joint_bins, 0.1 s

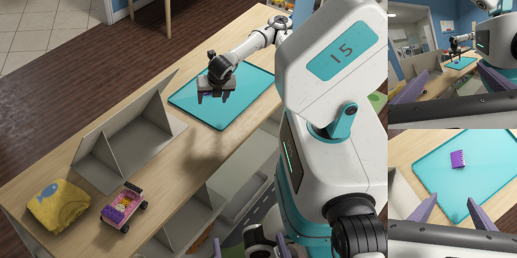R joints 103 91 -103 136 -109 106 130, 297 -459 99, 3 -42 -91, -100 -5 -1, 80. L joints -7 46 39 123 -38 89 -47, 281 225 303, 5 -100 -7, -100 -5 0, 128. Torso joints 331. Base. Camera 422 625 1099, -4 -68 -73, -100 5 0

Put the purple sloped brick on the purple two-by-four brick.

126 142 131 115 129 124 120 159 128 128 128 128 128 128 128 255 128 128 128 128
